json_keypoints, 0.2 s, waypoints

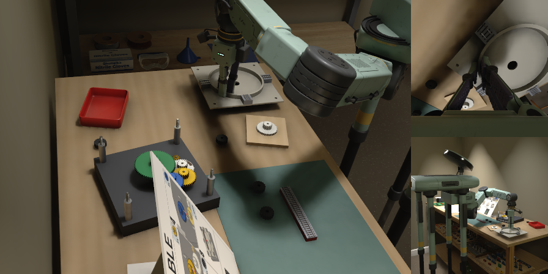R 536 -161 50, 0 -1 -100, -69 -72 0, 7. Base. Camera 883 787 703, -24 -74 -63, -97 25 7
{"arm": {"points": [535.7, -160.8, 169.5, 545.0, -151.8, 49.5, 526.4, -171.1, 49.6]}, "base": [0.0, 0.0, 0.000]}

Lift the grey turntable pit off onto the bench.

{"arm": {"points": [535.5, -160.9, 149.3, 542.5, -154.4, 29.2, 528.5, -168.7, 29.3]}, "base": [-0.1, 0.1, 0.000]}
